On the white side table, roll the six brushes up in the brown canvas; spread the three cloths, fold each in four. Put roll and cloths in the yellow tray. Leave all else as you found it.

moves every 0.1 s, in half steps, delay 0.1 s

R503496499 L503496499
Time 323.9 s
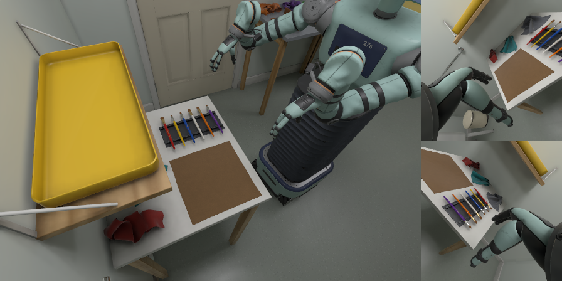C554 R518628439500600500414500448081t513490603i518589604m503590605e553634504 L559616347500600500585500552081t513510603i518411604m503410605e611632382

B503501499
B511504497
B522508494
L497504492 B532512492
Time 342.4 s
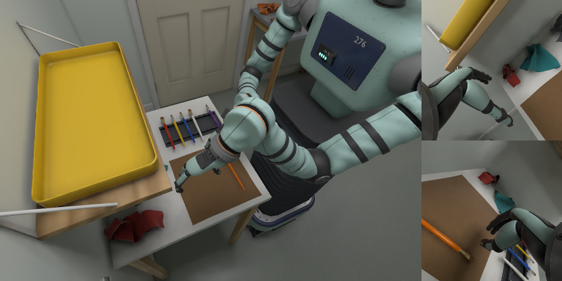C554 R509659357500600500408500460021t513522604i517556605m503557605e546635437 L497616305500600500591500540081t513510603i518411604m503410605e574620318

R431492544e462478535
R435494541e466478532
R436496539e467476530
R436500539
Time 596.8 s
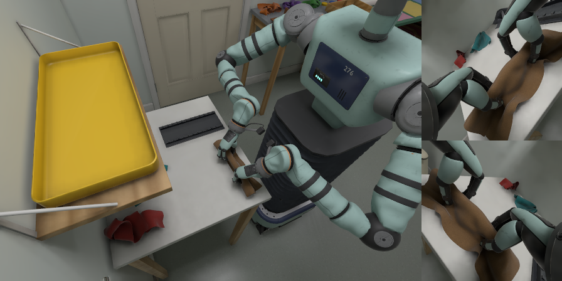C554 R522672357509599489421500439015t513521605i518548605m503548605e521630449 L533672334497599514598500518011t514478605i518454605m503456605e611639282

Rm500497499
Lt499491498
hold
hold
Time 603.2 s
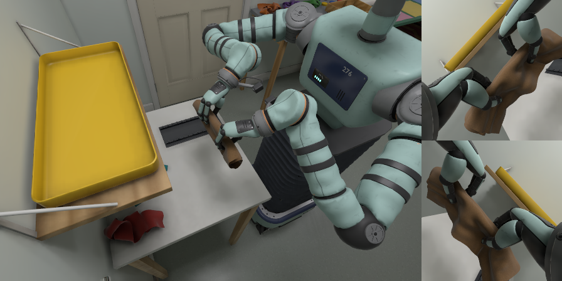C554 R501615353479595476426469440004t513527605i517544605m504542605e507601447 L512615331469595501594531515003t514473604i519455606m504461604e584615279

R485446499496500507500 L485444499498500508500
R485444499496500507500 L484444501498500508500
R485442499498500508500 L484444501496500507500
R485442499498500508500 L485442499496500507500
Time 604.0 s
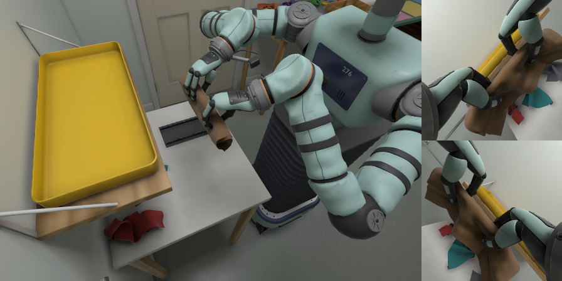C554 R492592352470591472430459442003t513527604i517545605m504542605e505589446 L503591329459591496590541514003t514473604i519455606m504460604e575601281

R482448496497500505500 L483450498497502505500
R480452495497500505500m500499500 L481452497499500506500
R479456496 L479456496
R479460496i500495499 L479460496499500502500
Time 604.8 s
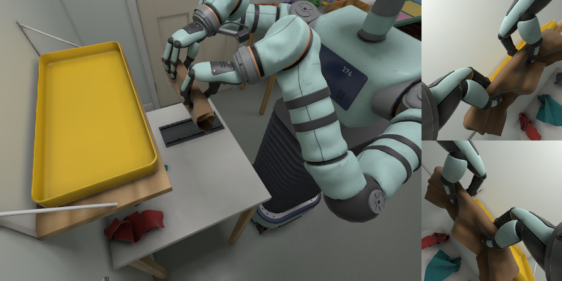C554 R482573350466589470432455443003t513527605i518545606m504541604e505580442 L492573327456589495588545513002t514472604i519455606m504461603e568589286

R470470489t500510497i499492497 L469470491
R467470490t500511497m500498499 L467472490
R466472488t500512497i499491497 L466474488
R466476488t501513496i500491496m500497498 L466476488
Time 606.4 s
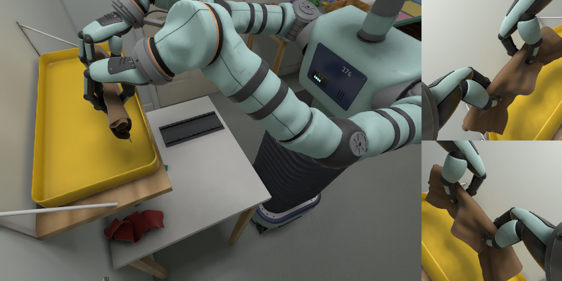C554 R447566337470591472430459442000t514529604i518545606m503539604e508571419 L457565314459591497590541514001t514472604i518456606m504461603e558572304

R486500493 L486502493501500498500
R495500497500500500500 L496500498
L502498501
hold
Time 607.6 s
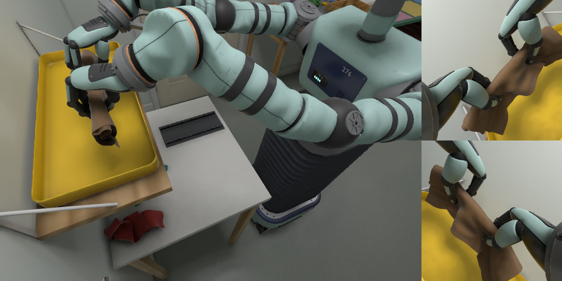C554 R442567335471592472429460442000t514530604i518545606m503539604e511569414 L452566312461592497591539514001t514472603i518457606m504461603e557568310

hold
hold
hold
hold
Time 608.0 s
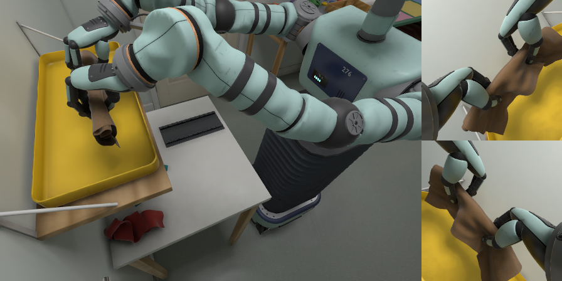C554 R442567335471592472429460442000t514530604i518545606m503539604e511569414 L452566312461592497591539514001t514472603i518457606m504461603e557568310

hold
hold
hold
hold
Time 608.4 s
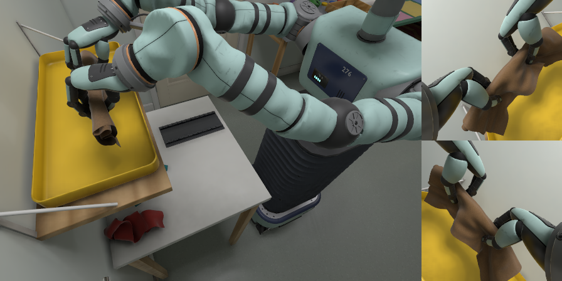C554 R442567335471592472429460442000t514530604i518545606m503539604e511569414 L452566312461592497591539514001t514472603i518457606m504461603e557568310

hold
hold
hold
hold
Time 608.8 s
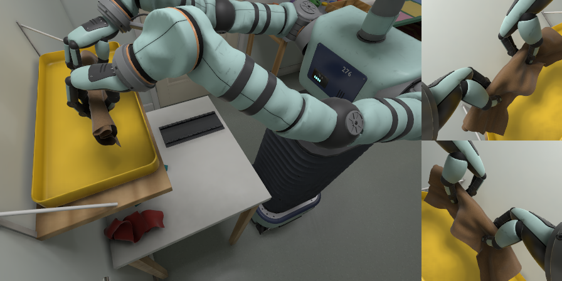C554 R442567335471592472429460442000t514530604i518545606m503539604e511569414 L452566312461592497591539514001t514472603i518457606m504461603e557568310

hold
hold
hold
hold
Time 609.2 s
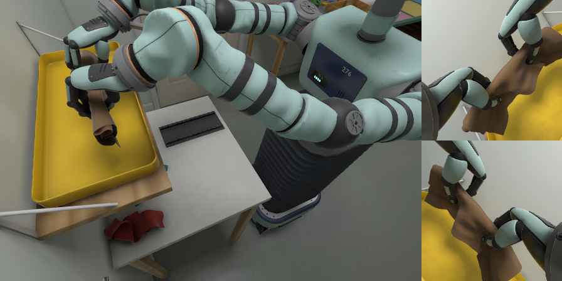C554 R442567335471592472429460442000t514530604i518545606m503539604e511569414 L452566312461592497591539514001t514472604i518457605m504461603e557568310

hold
hold
hold
hold
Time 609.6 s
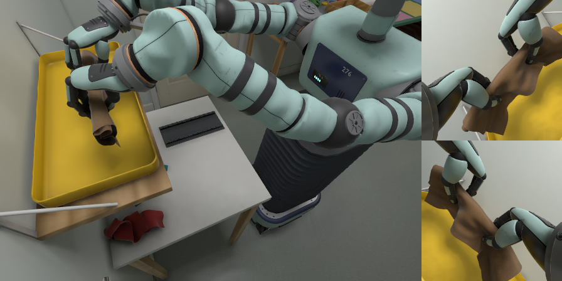C554 R442567335471592472429460442000t514530604i518545606m503539604e511569414 L452566312461592497591539514001t514472603i518457605m504461603e557568310

hold
hold
hold
hold
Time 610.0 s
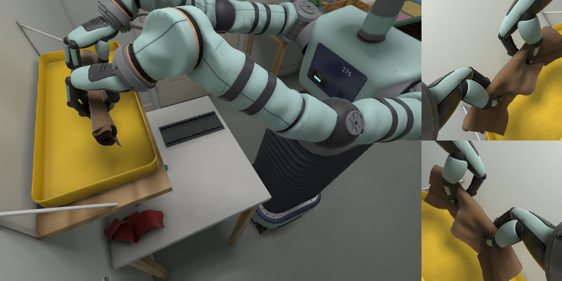C554 R442567335471592472429460442000t514530604i518545606m503539604e511569414 L452566312461592497591539514001t514472603i518457605m504461603e557568310

hold
hold
hold
hold
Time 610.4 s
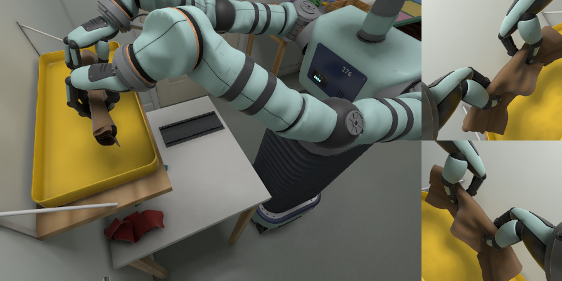C554 R442567335471592472429460442000t514530604i518544606m503539604e511569414 L452566312461592497591539514001t514472604i518457605m504461603e557568310

hold
hold
hold
hold
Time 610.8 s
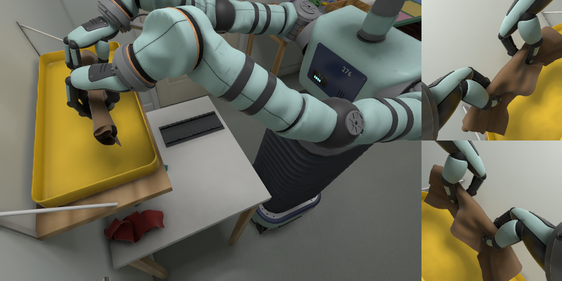C554 R442567335471592472429460442000t514530604i518544606m503539604e511569414 L452566312461592497591539514001t514472603i518457605m504461603e557568310

hold
hold
hold
hold
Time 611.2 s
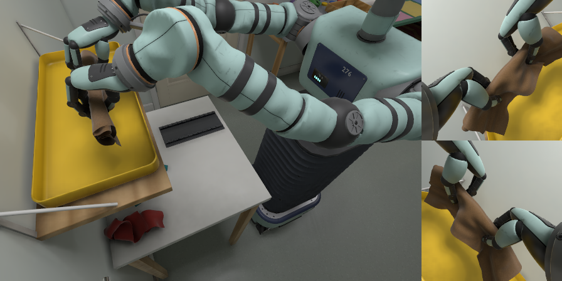C554 R442567335471592472429460442000t514530604i517544606m503539604e511569414 L452566312461592497591539514001t514472603i518457605m504461603e557568310

hold
hold
hold
hold
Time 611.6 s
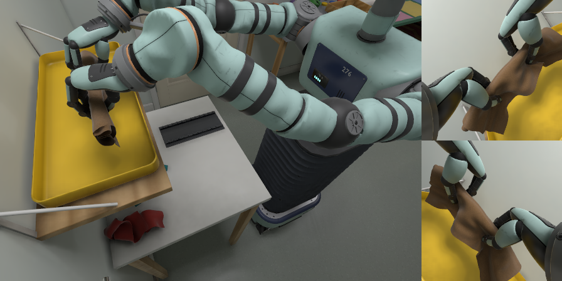C554 R442567335471592472429460442000t514530604i517544606m503539604e511569414 L452566312461592497591539514001t514472603i518457605m504461603e557568310

hold
hold
hold
hold
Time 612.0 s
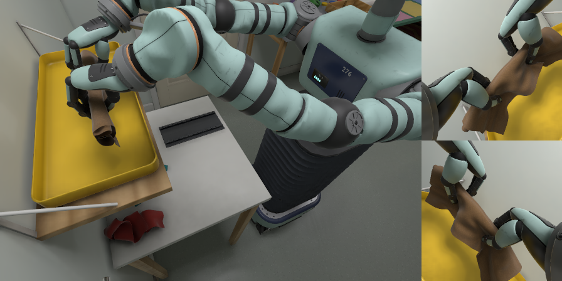C554 R442567335471592472429460442000t514530604i517544606m503539604e511569414 L452566312461592497591539514001t514472603i518457605m504461603e557568310

R506496501502500501500
hold
hold
hold
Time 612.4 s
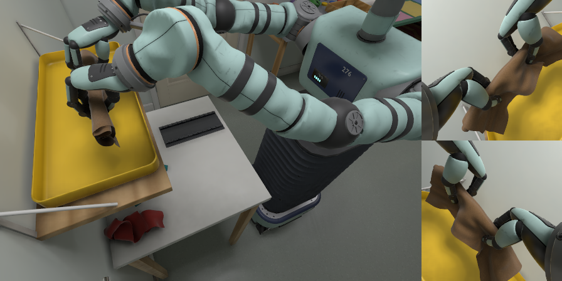C554 R442567335471592473429460442000t514530604i517544606m503539604e511569414 L452566312461592497591539514000t514472603i518457605m504461603e557568310

hold
hold
hold
hold
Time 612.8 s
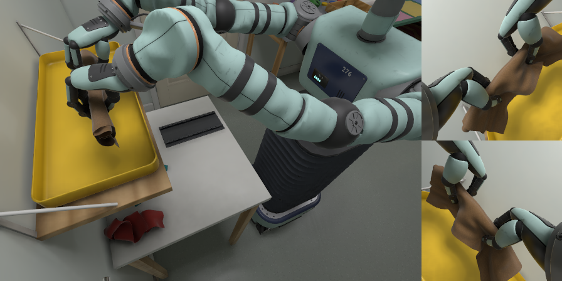C554 R442567335471592473429460442000t514530604i517544606m503539604e511569414 L452566312461592497591539514000t514472603i518457605m504461603e557568310

hold
hold
hold
hold
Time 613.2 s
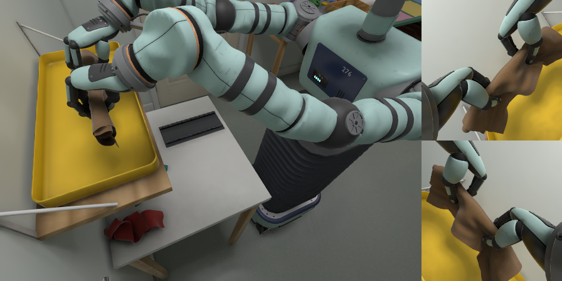C554 R442567335471592473429460442000t514530604i517544606m503539604e511569414 L452566312461592497591539514000t514472603i518457605m504461603e557568310

hold
hold
hold
hold
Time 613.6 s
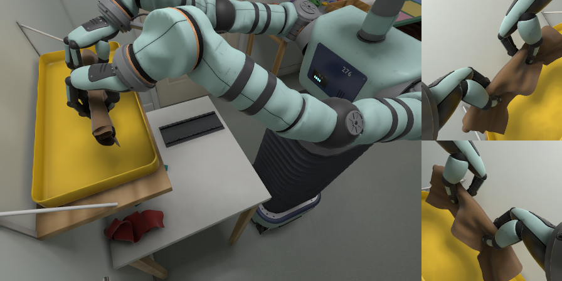C554 R442567335471592473429460442000t514530604i517544606m503539604e511569414 L452566312461592497591539514000t514472603i518457605m504461603e557568310

hold
hold
hold
hold
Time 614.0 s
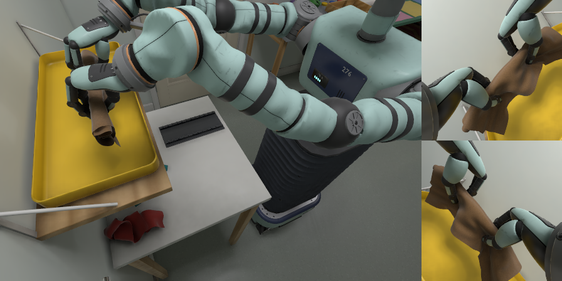C554 R442567335471592473429460442000t514530604i517544606m503539604e511569414 L452566312461592497591539514000t514472603i518457605m504461603e557568310

hold
hold
hold
hold
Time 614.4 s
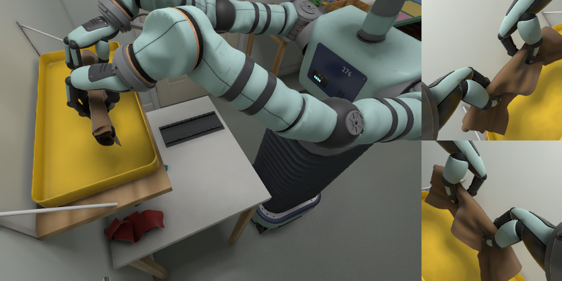C554 R442567335471592473429460442000t514530604i517544606m503539604e511569414 L452566312461592497591539514000t514472603i518457605m504461603e557568310

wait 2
B502500500
B504500500
B505500500
B507500500
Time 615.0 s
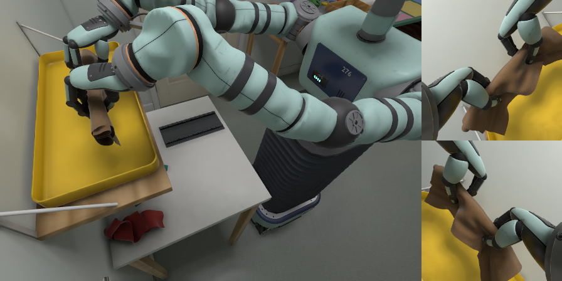C554 R442566334471592473429460442000t514530604i517544606m503539604e510569413 L451566312461592497591539514000t514472603i518457605m504461603e556567309

B508500500
B509500500
B509500500
B510500500
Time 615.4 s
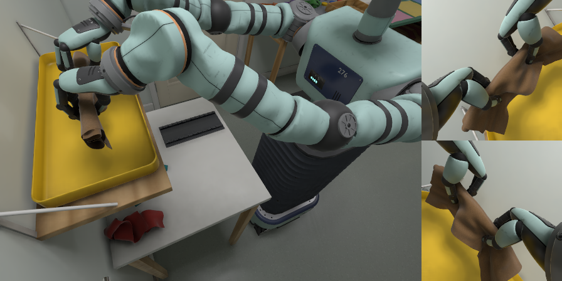C554 R438567333471592473429460442000t514530604i517544606m503539604e507569412 L448567310461592497591539514000t514472603i518457605m504461603e553568308

B510500500
B510500500
B509500500
B508500500
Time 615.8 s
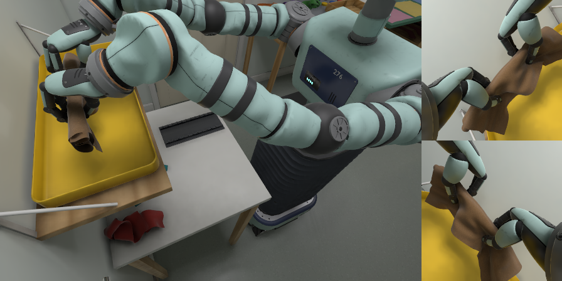C554 R434567331471592473429460442000t514530604i517544606m503539604e503569410 L444566309461592497591539514000t514472603i518457605m504461603e549568306

R505496503 B507500500
B506500500
B504500500
B502500500
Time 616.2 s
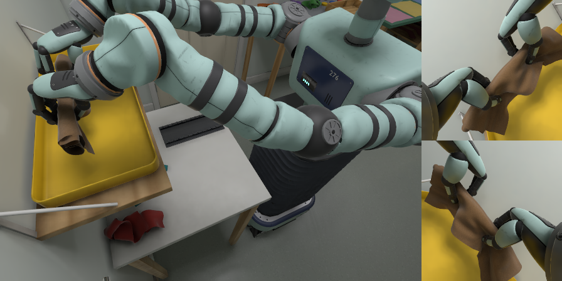C554 R431567330471592473429460442000t514530604i517544606m503539604e500569409 L441566307461592497591539514000t514472603i518457605m504461603e546568305

hold
hold
hold
hold
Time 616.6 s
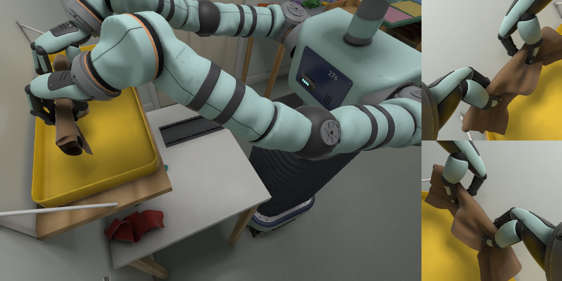C554 R431567330471592473429460442000t514530604i517544606m503539604e499569409 L441566307461592497591539514000t514472603i518457605m504461603e546568305

hold
R502504501499500502500 L504504500499500502500
R503510499498500504500 L505510498498500504500
R503514499498500504500 L505516498498500504500
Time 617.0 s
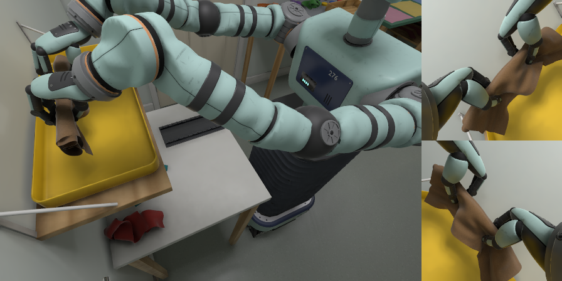C554 R431567330471592472429460442000t514530604i517544606m503539604e499569409 L441567307460592497591540514000t514472603i518457605m504461603e546568304

R503518499497500505500 L505518498497502505500
R501520498497500505500 L504522496497502505500
R501522498498498504500 L504524497497500505500
R503522499498498504500 L505522498498500504500
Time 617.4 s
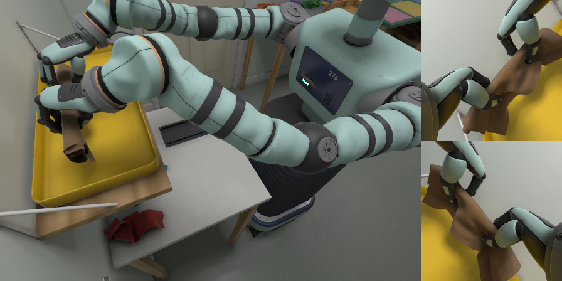C554 R430572329467590471431456443000t514530604i518544606m503539604e498574411 L440572306457590495589543513000t514472603i518457605m504461603e546574300

R504522502 L505520498
R504520502499500502500 L505520498
R505520503 L507520499499500502500
R505516503 L509518500
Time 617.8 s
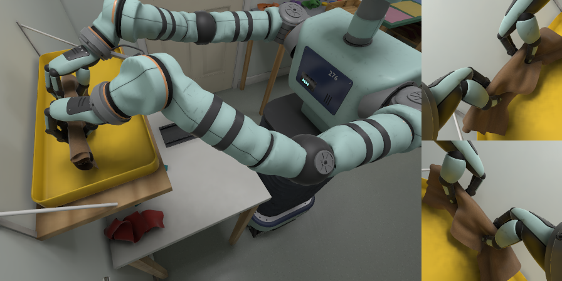C554 R430577328466589470432454443000t514530604i518544606m503540604e497578413 L440577306455589495588545513000t514472603i518457605m504461603e547579298

R506514501 L509514500
R510512503 L509512500
R511510505 L512508504501502498500
R513508506501500498500 L513508504
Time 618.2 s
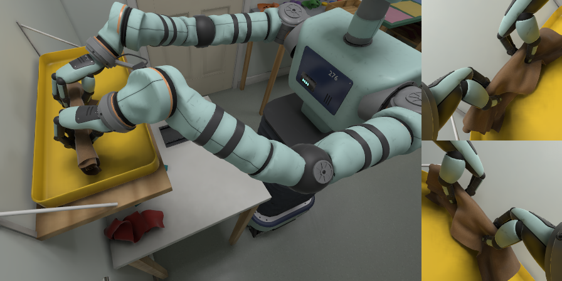C554 R431581328466589470432454443000t514530604i518544606m503539604e496581414 L441581306455589494588546513000t515472603i518457605m504461603e548583296

R514506507 L515506505
R516504508501500498500 L517504506501500498500
R517504506502500496500 L520504505502500496500
R517504506 L520504505
